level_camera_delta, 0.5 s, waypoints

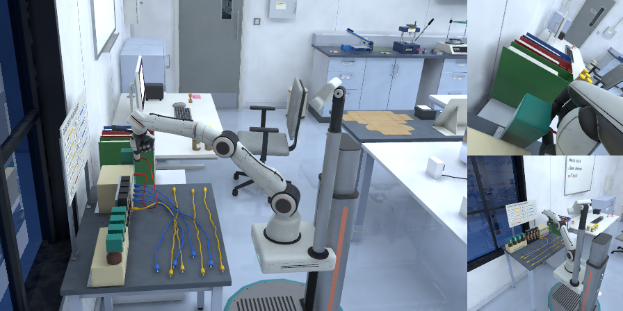R -440 955 2099, -9 100 -1, -1 0 100, 0, tips 17 53 154, 26 79 158, 10 64 89, -14 62 79, -32 60 72. Base. Camera 1109, 2 40 92, 100 -4 0

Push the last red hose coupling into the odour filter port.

R507489501500501500503t500495500i499505500m500500500r500500499l500500499 B501500500
